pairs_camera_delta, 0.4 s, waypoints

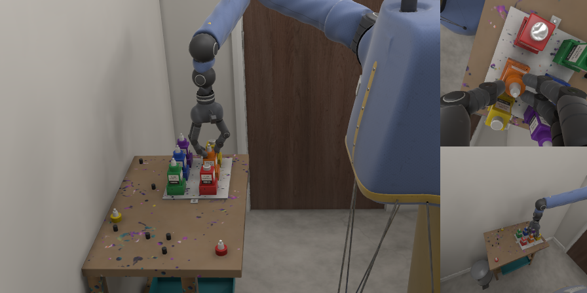R -36 8 1781, 6 89 46, -97 17 -19, 24, tips 0 -24 176, 15 23 178, -15 22 178. Base. Camera 946, -6 -89 -46

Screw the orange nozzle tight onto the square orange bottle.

position x=-1 y=+0 z=-1 rotation rx=-0.2 ry=-4.1 rz=-2.2 grip=+2 thumb thumb_x=+0 thumb_y=-2 thumb_z=+0 index index_x=+0 index_y=+2 index_z=+0 middle middle_x=+0 middle_y=+2 middle_z=+0 | base forward=+0 left=+0 turn_left=+0.0
